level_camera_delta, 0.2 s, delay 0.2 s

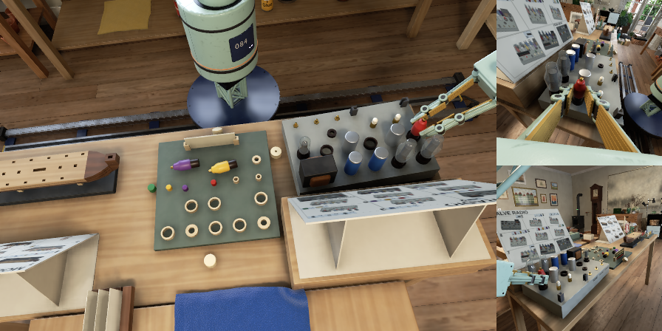R 416 768 515, -80 53 -27, -32 0 95, 30. Base. Camera 880, -7 88 47, 100 8 0

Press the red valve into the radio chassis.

R500511500500500500470
